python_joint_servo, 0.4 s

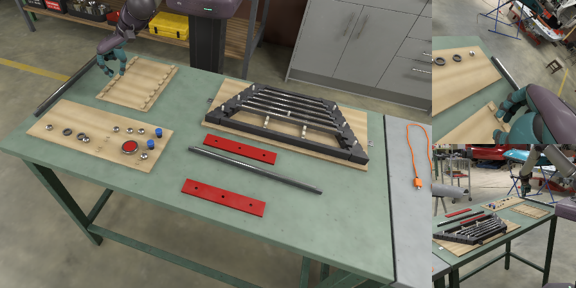R joints -37 50 -48 103 -1 24 74, 558 -85 966, 1 0 -100, 40 -92 1, 17, tips 15 31 125, 24 63 125, 7 63 125, -10 40 66, -22 39 60. Torso joints 760. Base. Camera 1174 442 1525, -61 -17 -77, -32 95 4
arm.servo_j([-0.646, 0.876, -0.833, 1.801, -0.019, 0.427, 1.291])
arm.gripper.move(0.017)
arm.move_thumb(0.015, 0.031, 0.125)
arm.move_index(0.024, 0.063, 0.125)
arm.move_middle(0.007, 0.063, 0.125)
arm.move_ring(-0.010, 0.040, 0.066)
arm.move_little(-0.022, 0.039, 0.060)
torso.move(0.760)
base.move(0.000, 0.000, 0.000)

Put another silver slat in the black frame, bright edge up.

arm.servo_j([-0.353, 0.953, -0.813, 1.621, 0.037, 0.531, 1.259])
arm.move_thumb(0.015, 0.030, 0.125)
arm.move_middle(0.007, 0.064, 0.125)
arm.move_little(-0.021, 0.039, 0.060)
